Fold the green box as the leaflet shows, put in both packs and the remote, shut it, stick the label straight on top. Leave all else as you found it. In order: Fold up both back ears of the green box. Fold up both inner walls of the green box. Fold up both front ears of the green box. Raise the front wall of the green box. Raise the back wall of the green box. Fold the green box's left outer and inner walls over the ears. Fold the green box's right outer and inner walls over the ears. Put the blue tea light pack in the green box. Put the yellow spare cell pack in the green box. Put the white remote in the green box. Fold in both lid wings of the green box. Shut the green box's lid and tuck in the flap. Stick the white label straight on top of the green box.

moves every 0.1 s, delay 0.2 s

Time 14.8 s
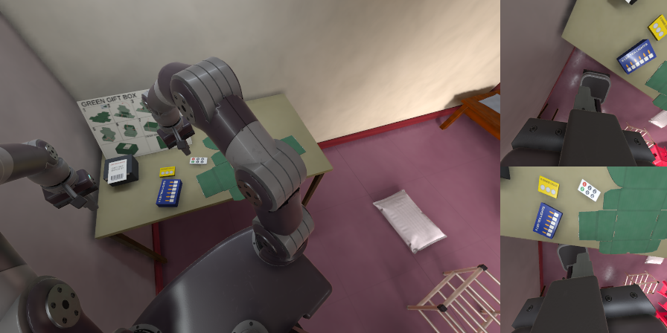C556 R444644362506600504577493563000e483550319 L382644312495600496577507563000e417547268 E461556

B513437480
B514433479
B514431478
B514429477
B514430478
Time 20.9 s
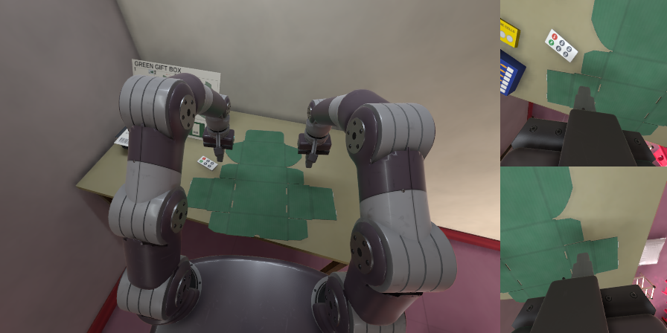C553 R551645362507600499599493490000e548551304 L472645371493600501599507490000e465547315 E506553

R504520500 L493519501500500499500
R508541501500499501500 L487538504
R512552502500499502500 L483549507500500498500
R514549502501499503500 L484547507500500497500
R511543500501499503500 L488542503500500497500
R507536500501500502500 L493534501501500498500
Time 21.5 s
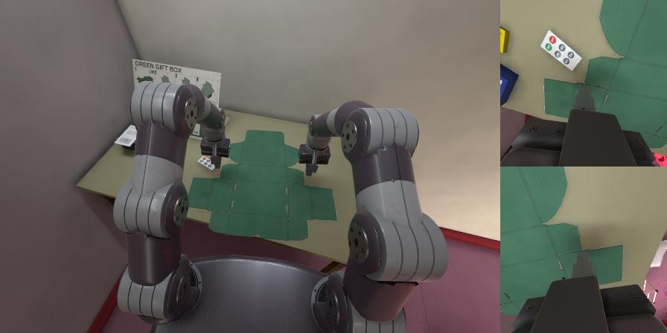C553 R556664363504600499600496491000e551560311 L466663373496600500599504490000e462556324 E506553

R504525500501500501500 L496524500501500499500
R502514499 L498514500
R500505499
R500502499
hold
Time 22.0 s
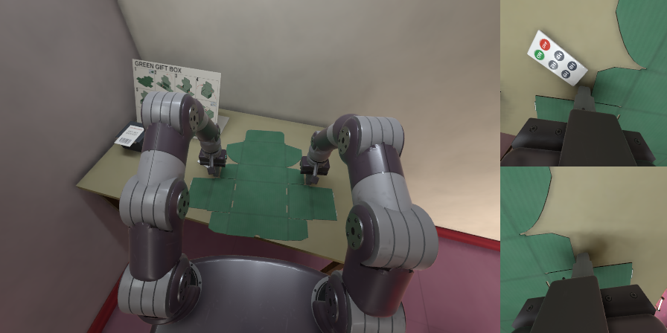C553 R558675363502600499600498492000e553567316 L464674374498600500599502490000e461563329 E506553

hold
L501501499
L501502499
L500502499
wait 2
R495501501 L505501499
R491500502501500500500 L509500499499501500500
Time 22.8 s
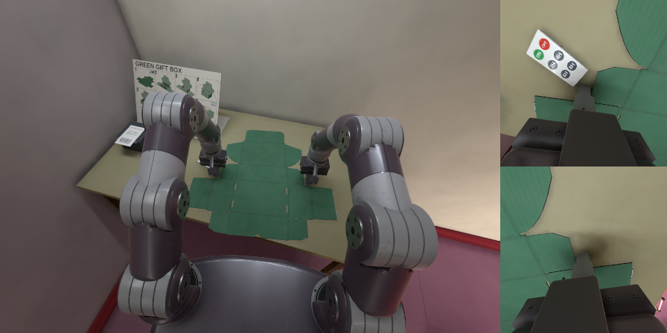C553 R558675364502600499600498492000e553567316 L464674374498600501599502490000e461563330 E506553

R490500502 L510500499
R492500500 L508500499
R492498500 L508498499500500499500
R492495500 L508495499
R490486501 L509486498
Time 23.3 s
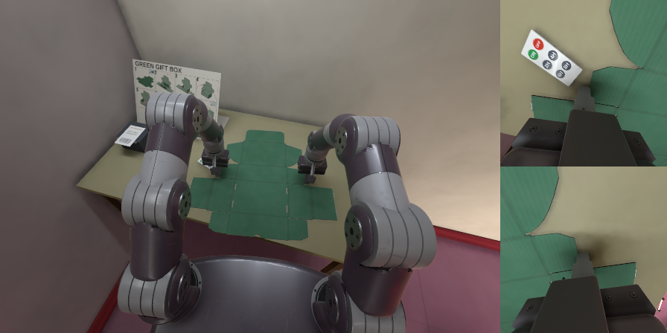C553 R556675364504600500600496492000e552567316 L466674374496600500599504489000e463564329 E506553

R487478500 L512478497
R482475500 L517475497
R482482500500500503500 L517482497
R498508499 L502509499
R514533498 L487533500499500497500
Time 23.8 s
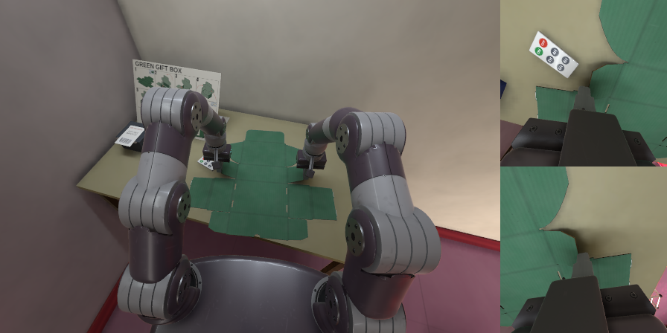C553 R552665365504600500600496491000e549561314 L470664374496600501599504490000e464558326 E506553

R510531499500500507500 L491531500499500493500
R496508500501500512500 L505509499499500488500
R482482500503500516500 L518482496499500484500
R469469499502500518500 L530469494499500482500
R460472502502499513500 L539473494499500486500
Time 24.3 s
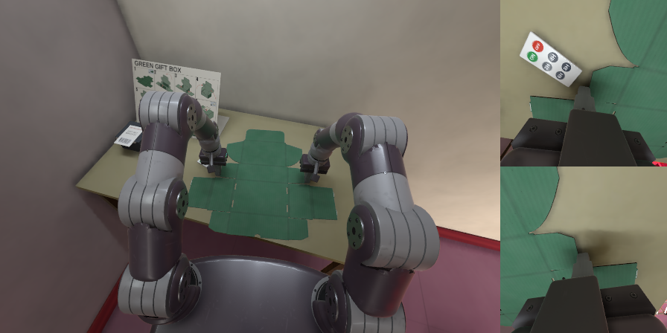C553 R554671364490600501599510491000e555565314 L468670373510600499599490490000e459561327 E506553

R457483504501499507500 L542484496
R457500504500500501500 L542500496499500500500
R462511503499500496500 L538511496500500504500
R471517501499500493500 L529517496501500507500
R480518500500500492500 L519517497502500508500
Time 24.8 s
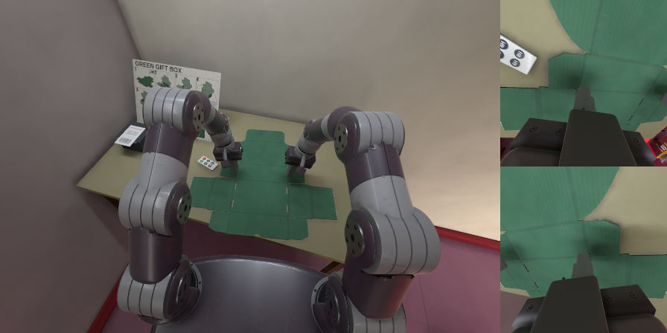C553 R533666366482598501598518492000e546563314 L489666372518598497598482490000e468560326 E506553

R487517500500500493500 L512516497501500507500
R494511500500500494500 L505512498501500506500
R508491499 L492492500
R523472497 L477472502
R537469494500500497500 L463469502500500502500
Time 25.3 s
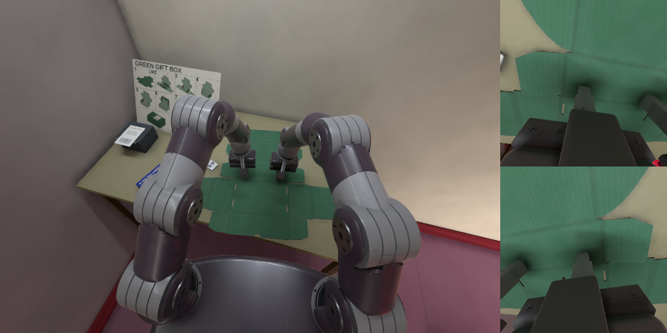C553 R529672366493600500599507491000e540566316 L493671371507600499599493490000e475563326 E506553

R546480491499500495540 L454480500500500504540
R547492484499500497540 L451492493500500504540
R545499475500500499540 L452499484500500501540
R541502467500500500540 L454502476500500499540
R540503463500500501540 L455502472500500499540
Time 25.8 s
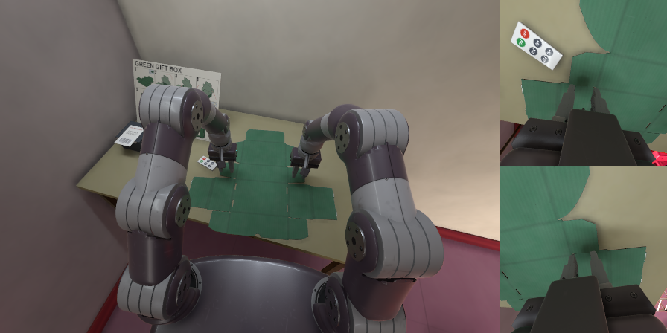C553 R550663360496600501600504492040e550558309 L471663369504600499599496490042e463555322 E506553

R538506463500500502527 L456505470500500499523
R535510464 L460509471499500499500
R524518469 L471518474
R513525476 L483525479
R505522486499500500500 L493522487
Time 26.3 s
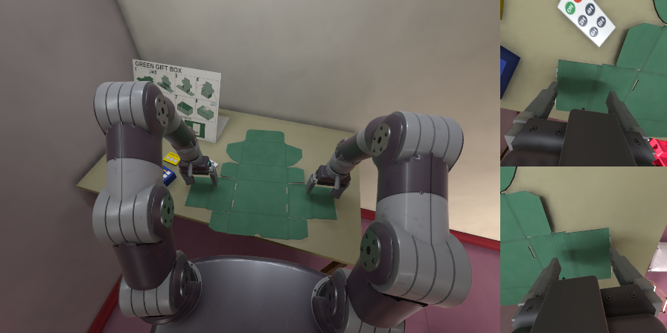C553 R567668344494600501599506492094e561555302 L451667356506600499599493490094e450552319 E506553

R501514494 L498514494500500500500
R500506497
R500503498
L500502499
hold
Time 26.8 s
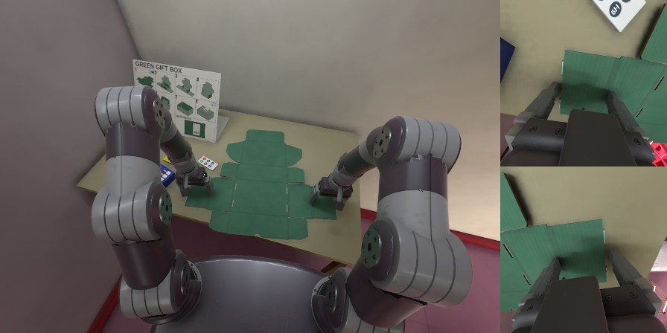C553 R569674340495600501600505492093e562558304 L449673353506600500599494490093e449555321 E506553

hold
R499489502 L501489503
R497478508 L505477509
R490476524500500500500 L514476522500500500500
R482484537500500498500 L524485533500500502500
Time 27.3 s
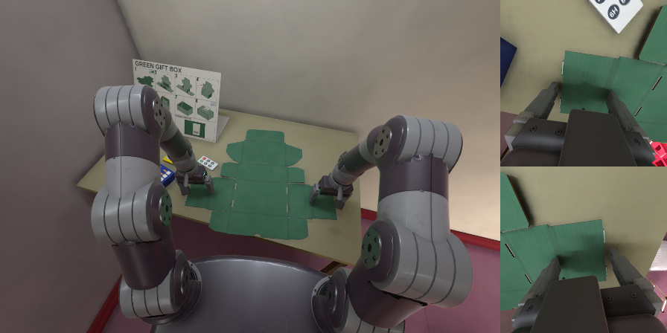C553 R568670341494600500599506491094e561556302 L450669354506600499599494490094e450553319 E506553

R479494546500500496500 L528495542500500504500
R479502545500501495460 L528502542501500505460
R483511533500501496460 L522511531501500504460
R488518519501500498460 L514518517501500502460
R494519508501500499460 L507519506501500501460
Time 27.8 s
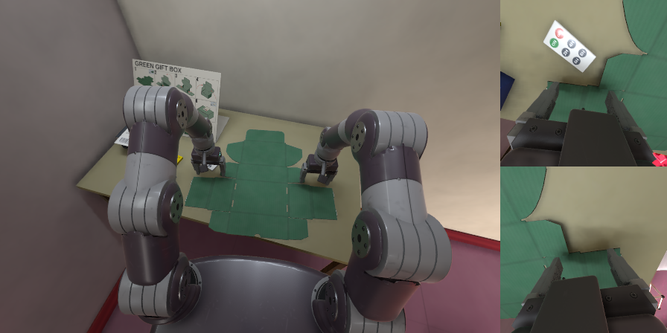C553 R559668361501600499600499491056e554562312 L463668372499600499599501490058e459559325 E506553

R498514502501500500460 L502515501501500500460
R500507499501500500482 L500508499501500500478
hold
R500501500 L501503500
hold
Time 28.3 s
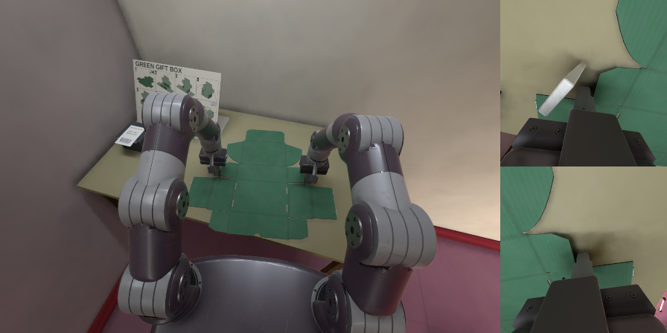C553 R557675364502600500600498491000e553567317 L464674375498600500599502490000e461564330 E506553

hold
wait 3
R500498499
hold
hold
hold
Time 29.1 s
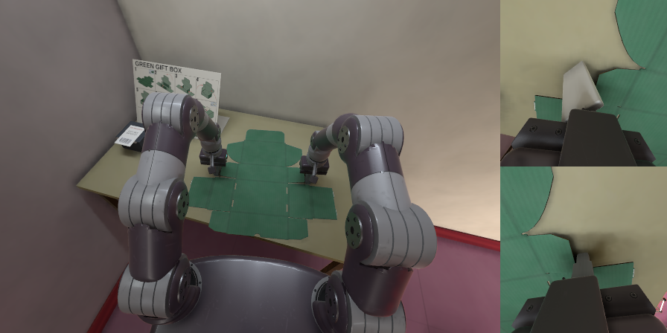C553 R557675364502600500600498491000e553566316 L465674375498600501599502490000e461564329 E506553

R497500503 L504501501
R494500505 L508501502
R493500504 L510502501
R494499502 L508503499
R494497501 L506501499
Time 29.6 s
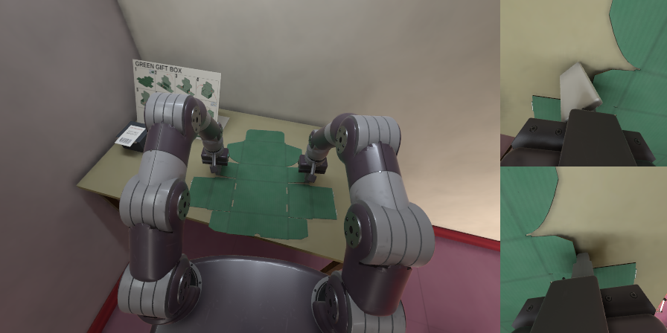C553 R556675366502600500600498491000e552567317 L467673376498600501599502490000e463564330 E506553

R494494500 L506497499
R493489500500500501500 L508491499
R490485500 L510485498
R487484500 L513483497
R485486500 L515485497
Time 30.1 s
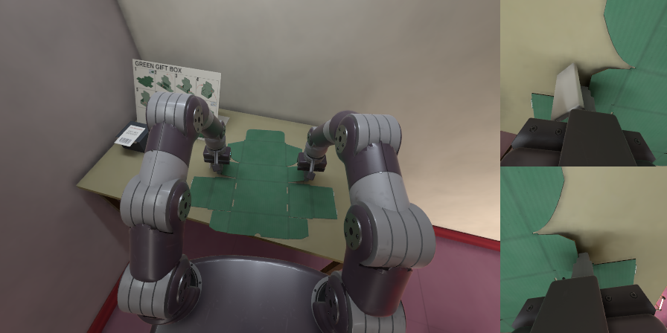C553 R554670366503600500600497491000e551564315 L469670376497600501599503490000e464562328 E506553

R489492500 L512492497
hold
R497503499 L504503498
hold
L502504498
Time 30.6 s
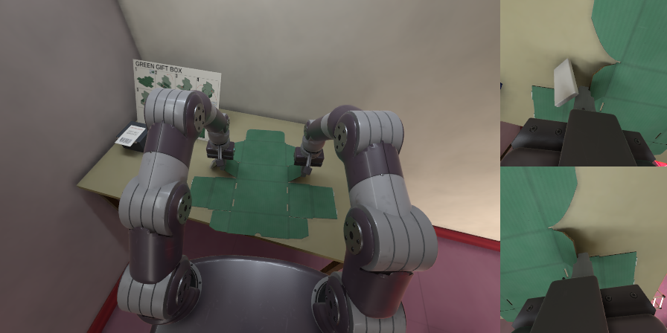C553 R551665367502600500600498491000e549562314 L472665376498600501599502490000e465559326 E506553

R502505499 L498505500
R506506499 L494507502
R508506500 L491506505
R508505500 L491504507
R508505500 L491501508
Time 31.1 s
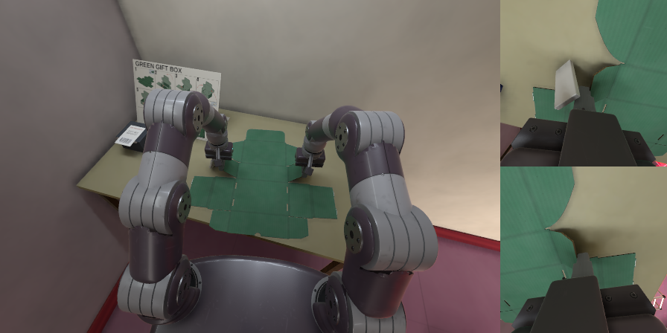C553 R553667366502600500600498491000e550563315 L470667376498600500599502490000e464561327 E506553

R508504500 L491499509
R507505501 L491499509
R507506501 L492499510
R507506502 L492500510
R506506502 L493500510
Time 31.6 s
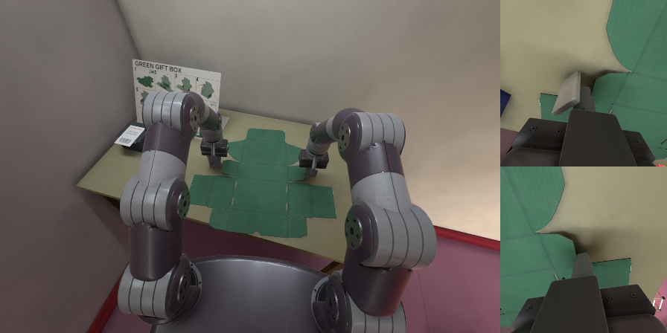C553 R557670367502600500600498491000e553565316 L465667381498600500599502490000e461564330 E506553

R504503501 L495499506
hold
R500499499
hold
L500500499
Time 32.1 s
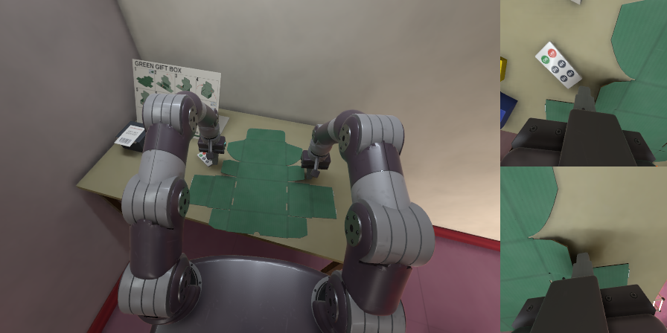C553 R558672368502600500600498491000e554566317 L463667384498600500599502490000e460565331 E506553

hold
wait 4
L500498498
hold
hold
hold
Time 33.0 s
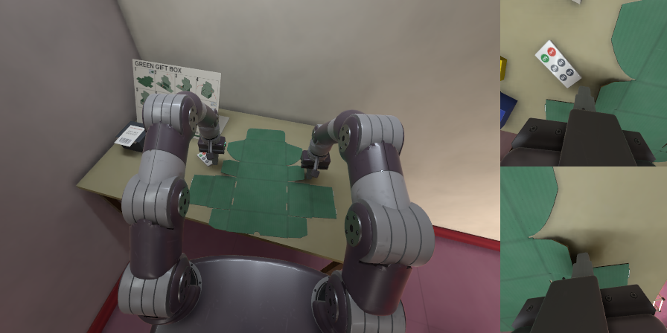C553 R558672368502600500600498491000e553566317 L463667384498600500599502490000e460565331 E506553

R496501500 L508508489500501500500
R493503500500501501500 L515516480500502499500
R491501500501501505500 L515512483499501495500
R491495500501501510500 L512500492499500490500
R485484501502500514500 L516485497499500485500
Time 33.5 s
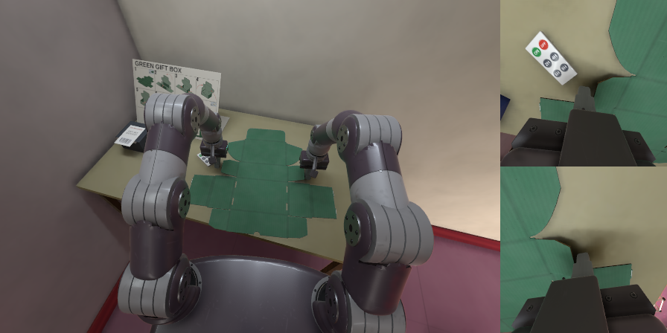C553 R556673368501600500599499490000e553567317 L467671379499600500599500488000e462565330 E506553

R475475502502500516500 L525475496498500483500
R464477503501500513500 L536478495498500487500
R458488504 L543488495
R458501504500500500500 L542500495500501501500
R462511502500500496500 L538511495501501505500
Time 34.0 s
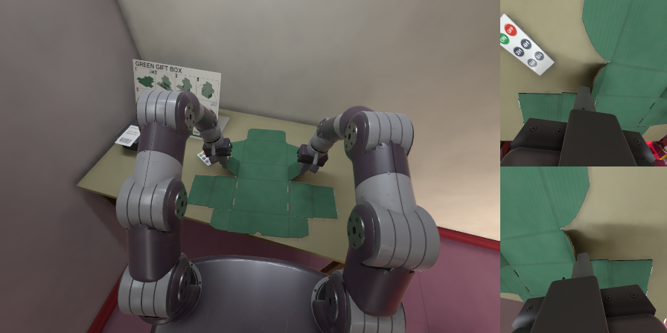C553 R545664369479598502597521490000e552563315 L479664378521598497597479489000e463561328 E506553

R471517501499500493500 L528517495501500507500
R480518501499500492500 L519518496501500508500
R487517501500500493500 L512516498501500507500
R494512500500500495500 L506512498501500505500
R508491498500500497500 L491492500500500503500
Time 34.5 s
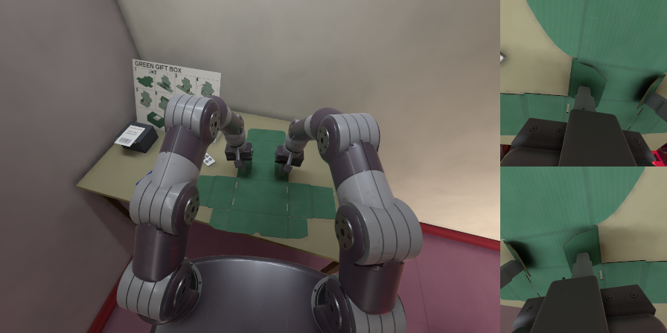C553 R529671371489599501599511489000e541568318 L494670375511599498599489488000e474566328 E506553

R524473496500500498500 L476472501500500502500
R539471494500500497500 L462470503501500503500
R547480491500500496540 L453480501501500504540
R547491481499500497540 L450492492500500503540
R543498471499500499540 L452498482500500501540
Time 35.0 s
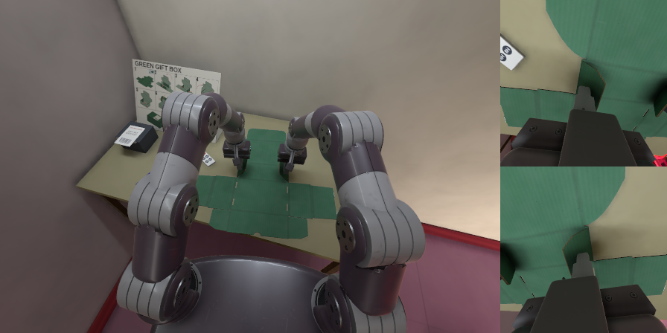C553 R539664369495600501599505489000e546562315 L484663376505600500599495488000e468560326 E506553

R540502464500500500540 L454501473500500499540
R538503461500500501540 L455502470499500498540
R536505460500500501523 L456504469499500498514
R533509461500500501500 L460508470
R523518467 L470518472
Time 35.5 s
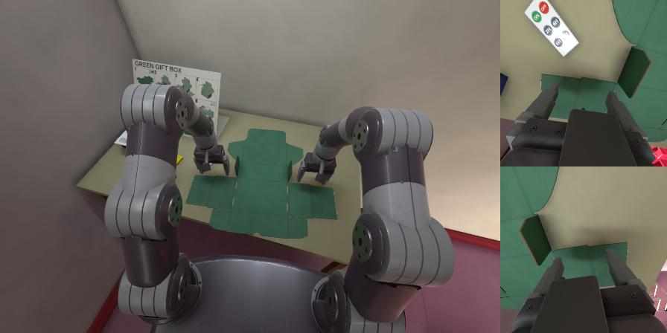C553 R560664354495600501599505490093e557555306 L460663366505600499599494488094e455553320 E506553

R513525474 L482525477500500500500
R505522485499500500500 L492522486
R502514494 L498514494
R501506498 L500506498
hold
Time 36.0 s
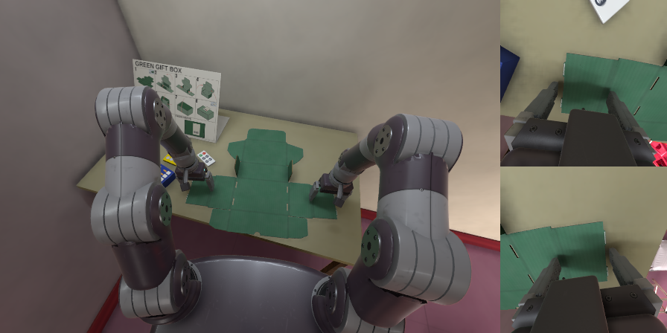C553 R569674342494600501599506490094e562558305 L449673356507600499599493488094e449556321 E506553

hold
R495500497 L506500498
R490499495 L511498496499500499500
R489499496 L513499496
R491499498 L510499498
